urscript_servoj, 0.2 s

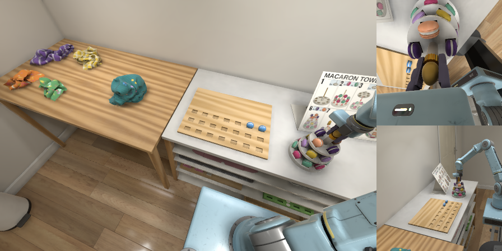R joints 54 35 39 106 -44 58 -143, 495 -224 181, -1 0 -100, -81 -59 1, 27. Torso joints 535. Base. Camera 8 209 712, 54 20 -82, 34 -94 0
servoj([0.9497, 0.6179, 0.6740, 1.8445, -0.7716, 1.0050, -2.4911])
rq_move(160)
set_torso([0.535])
set_base([0.000, 0.000, 0.0000])

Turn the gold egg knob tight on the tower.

servoj([0.9061, 0.5955, 0.6129, 1.8541, -0.7138, 0.9805, -2.2413])
rq_move(255)
